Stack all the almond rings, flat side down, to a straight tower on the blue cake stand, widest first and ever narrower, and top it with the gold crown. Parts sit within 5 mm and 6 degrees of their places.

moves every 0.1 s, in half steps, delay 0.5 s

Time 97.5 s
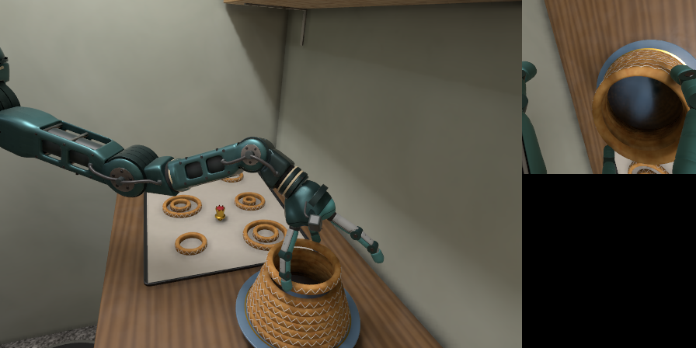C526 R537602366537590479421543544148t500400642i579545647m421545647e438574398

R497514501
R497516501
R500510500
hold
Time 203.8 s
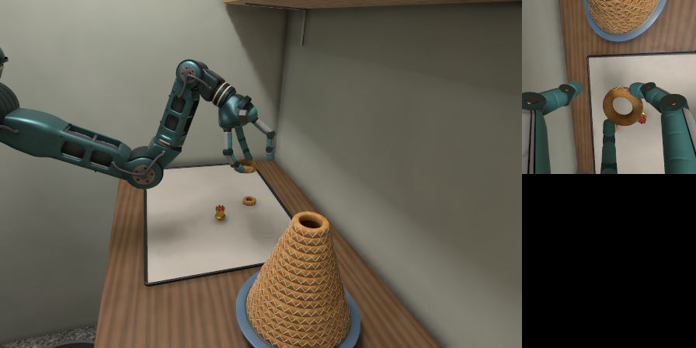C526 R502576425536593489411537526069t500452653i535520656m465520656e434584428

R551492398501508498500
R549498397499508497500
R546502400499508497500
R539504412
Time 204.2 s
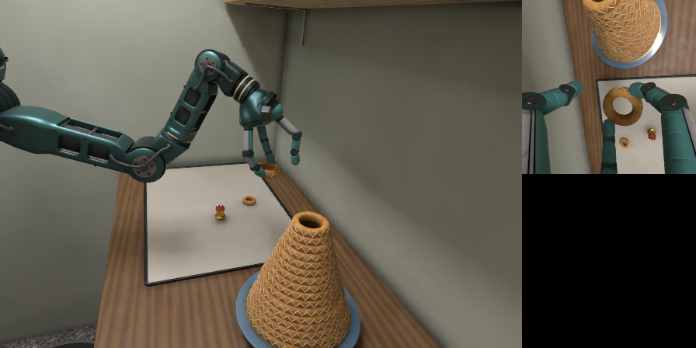C526 R513570408535593486413537533069t500452653i535520656m465520656e439576419

R533506427501504498500
R523512451
R513518473498502499500
R506516492
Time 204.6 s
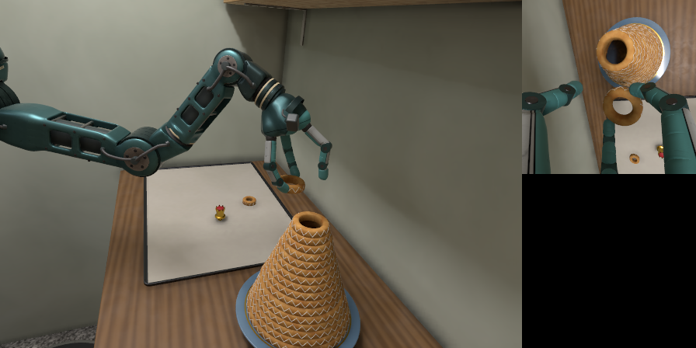C526 R525568384534593484416537538069t500452653i535520656m465520656e442563403

hold
hold
hold
hold
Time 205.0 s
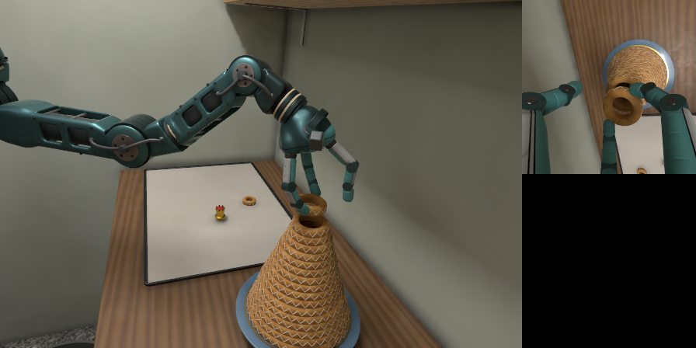C526 R531570370534593484417537541069t500452653i535520656m465520656e441557397

hold
R499500502
hold
hold
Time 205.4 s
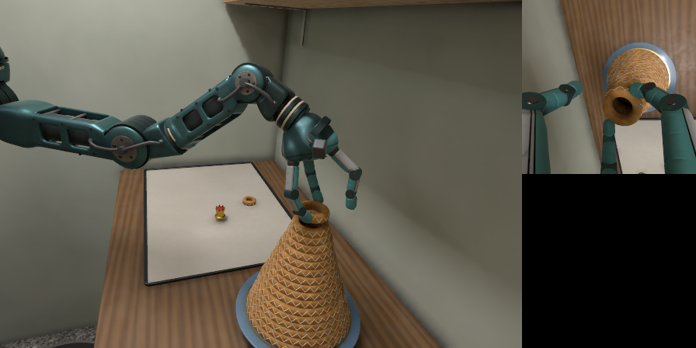C526 R532571369534593483417538541069t500452653i535520656m465520656e441558397

hold
R500506500
R500514500
R500516500
R500512500
R500508500
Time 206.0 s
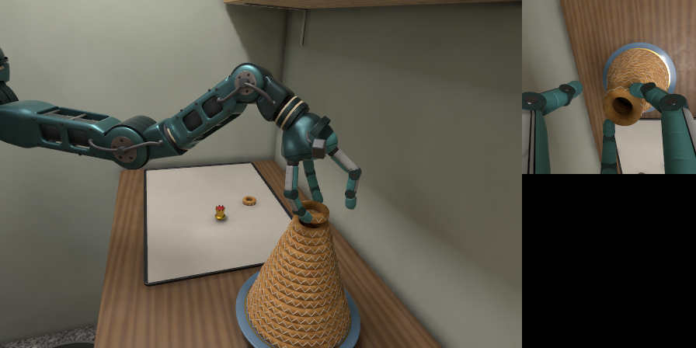C526 R532571370534593483417538541069t500452653i535520656m465520656e441558397

hold
hold
hold
Ri496498499m504498499
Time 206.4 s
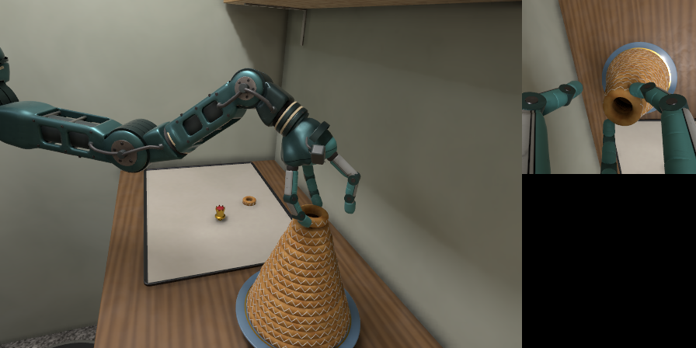C526 R532574370534593483417538541069t500452653i535520656m465520656e441560397

Ri499500500m501500500
Rt500499500i501501500m499501500
Rt500498500i501501500m498501500
Rt500497500i502501500m498501500
R500496500t500496500i502501500m498501500
R499480502t500493500i507504498m493504498
R497464507t500495500i508504498m492504498
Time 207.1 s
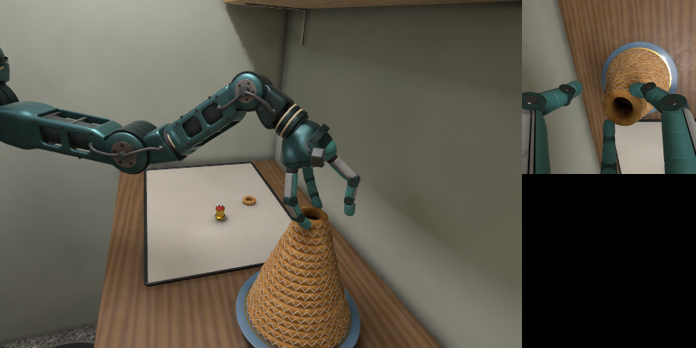C526 R532575370534593483417538541070t500452653i535520656m465520656e441560397

R490470535t500499500i505503498m495503498
R484490565500498500500t500503500i502501498m499501498
R480518589500496500500t500504500i499500499
R477534601500496500500t500504500
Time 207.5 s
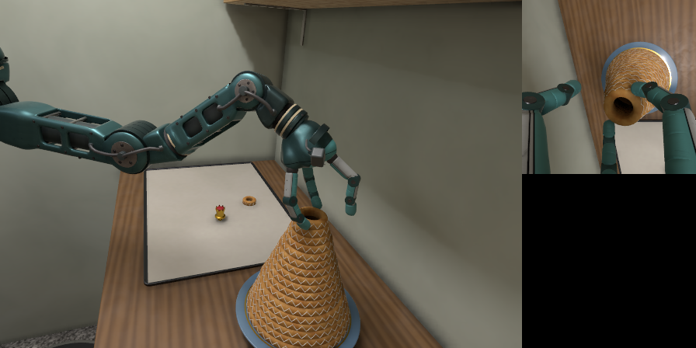C526 R532574370534593483417538541076t500448653i537522656m462522656e441559397

R476544605t500504500
R474544604501496503500
R474544604
R474544604500496500500
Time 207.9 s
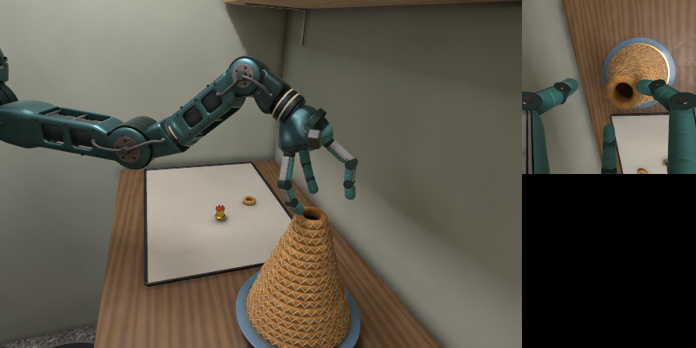C526 R530569376534593483417538540086t500446653i543525653m457525653e442560401

R477546603500496500500
R476548605
R477548603500496500500
R476550600500496500500
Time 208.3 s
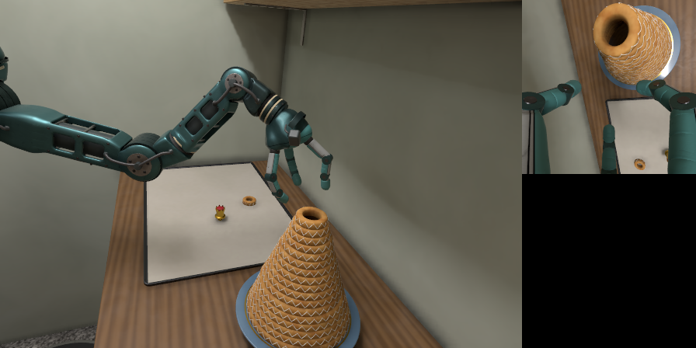C526 R524578400534593485415538538082t500451653i543525653m457525652e439576416

R476552598500496500500
R476554598501496503500
R476556598501494503500
R476556598500494500500
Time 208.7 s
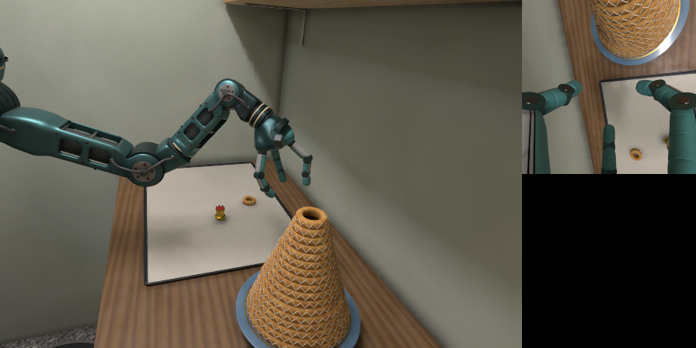C526 R520587419535593485415538536082t500451653i543525653m457525652e435583426

R476558598
R477558597500496500500
R477558597500494500500
R477560597500494500500
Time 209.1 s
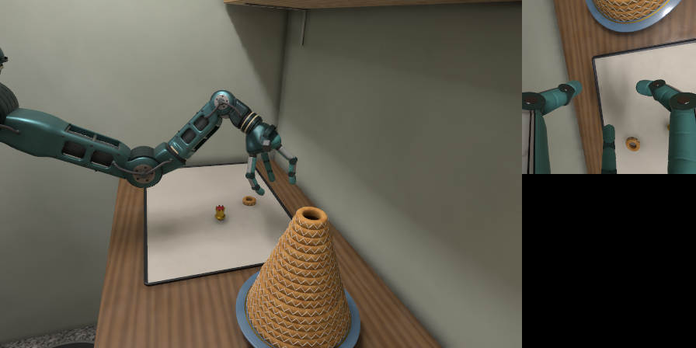C526 R514599442535593487413537533082t500451653i543525653m457525652e428591439

R478560595500496500500
R479558591502496501500
R481550581502496501500
R483544567500496500500
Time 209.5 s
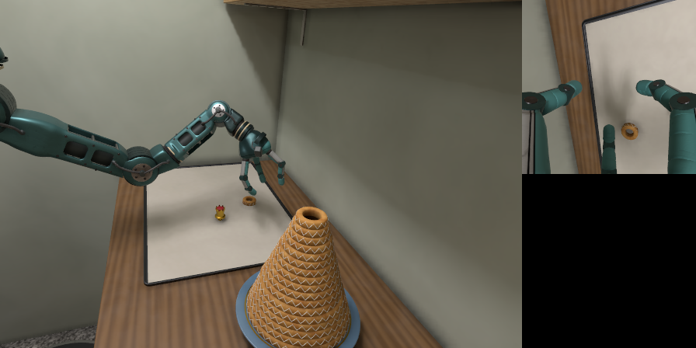C526 R510610460535593487413538531082t500451653i543525653m457525652e423594446

R489538541
R495532522
R499518508
hold
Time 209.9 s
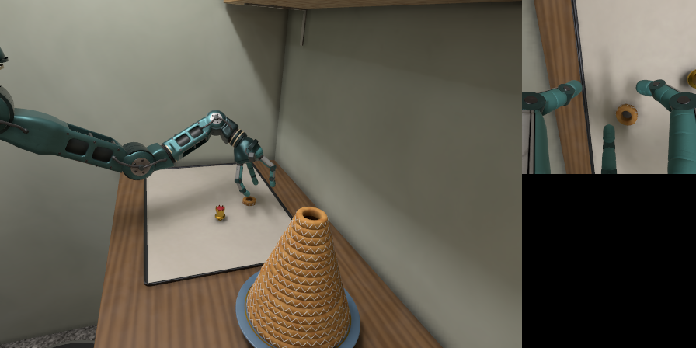C526 R505623482535593489411537528082t500451653i543525653m457525652e417593457

hold
R498510499t500503500i498499500m502499500
R500522500t500505500i496497500m504498500
R500530500t500505500
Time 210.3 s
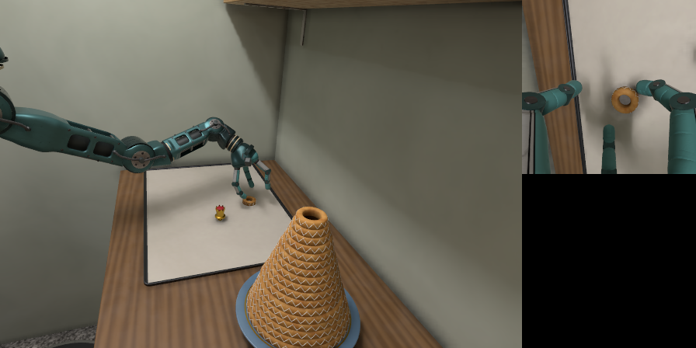C526 R503631490536593489411537526082t500451653i543525653m457525652e416591460

R500530500503500499500t500504500i496497500m504498500
R500526500t500503499i496498499m504498499
R500518500t500508498i490494497m510494498
R500508500t500502500i498499500m502499500
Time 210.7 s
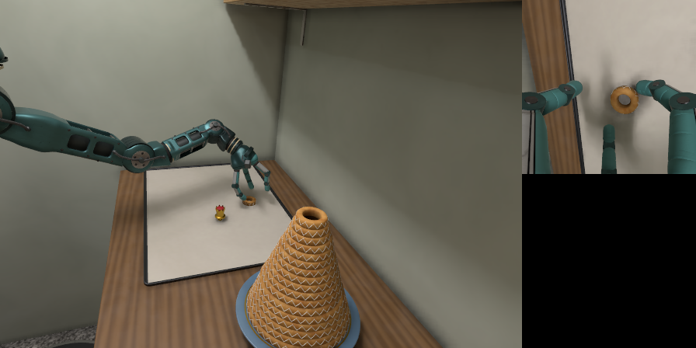C526 R503632490536593489411537526080t500452653i542524653m458524652e416592460

Rt500498501i502501501m499501501
Rt500496501
hold
Ri494496500m506497500
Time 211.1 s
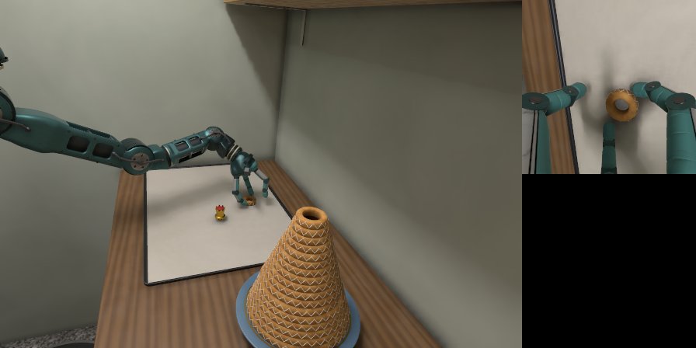C526 R503638490536593490411538527065t500459652i535520652m464521652e415593459

Ri496498502m504498502
hold
Ri496498501m504498501
Ri496498501m504498501
Ri496498501m504498501
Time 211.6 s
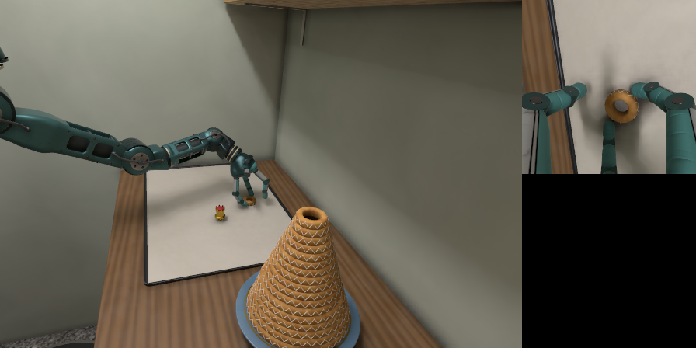C526 R503639490536593490411538527068t500458653i537521653m464521653e415593459

Ri496498501m504498501
Ri496498501m504498501
Ri495497501
Ri495497500m505497500
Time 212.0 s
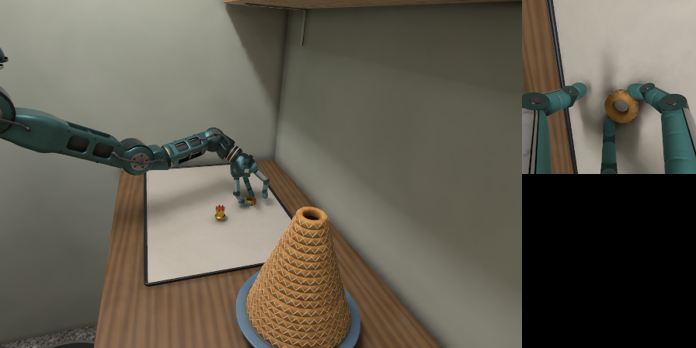C526 R503639490536593490411538527060t500457653i531518655m469518654e415593459

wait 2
R501484498
R502464496
R506442481
R507432462
